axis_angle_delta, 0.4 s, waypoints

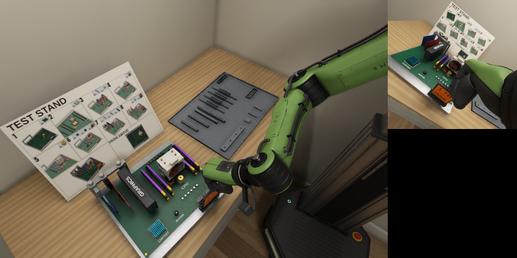R 382 -493 131, 2 -4 -100, -9 -100 4, 0, tips 21 44 80, 18 45 124, 6 43 74, -10 40 66. Base. Camera 638 -396 730, -53 -33 -78, -53 85 0

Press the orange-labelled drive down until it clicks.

position: -0.1 0.0 -1.3; rotation: 0.56 0.27 0.78 1.5; thumb: 0.0 0.0 0.0; index: -0.1 0.4 0.1; middle: 0.0 0.0 0.0; ring: 0.0 0.0 0.0
base: 0.0 0.0 0.0
